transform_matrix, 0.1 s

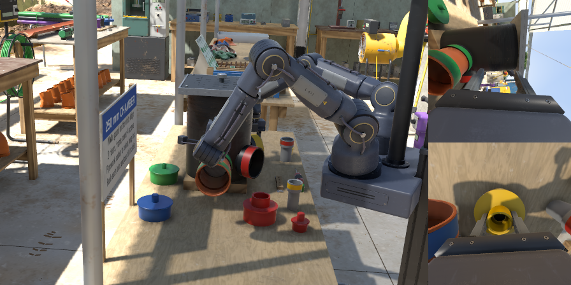R 645 -296 729, 0 0 -100, -74 -68 0, 51. L 495 274 955, 45 -89 0, -15 -8 99, 69. Base. Camera -325 1644 1420, 49 -82 -30, -85 -52 4
right matrix: 0.676 -0.737 0.002 0.645 -0.737 -0.676 -0.003 -0.296 0.004 0.001 -1.000 0.729; gripper: 0.051
left matrix: 0.878 -0.152 0.453 0.495 0.446 -0.080 -0.891 0.274 0.172 0.985 -0.003 0.955; gripper: 0.069
base: 0.000 0.000 0.000

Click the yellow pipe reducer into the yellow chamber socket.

right matrix: 0.676 -0.737 0.003 0.646 -0.737 -0.676 -0.004 -0.296 0.004 0.001 -1.000 0.746; gripper: 0.042
left matrix: 0.878 -0.152 0.454 0.495 0.446 -0.081 -0.891 0.273 0.172 0.985 -0.003 0.954
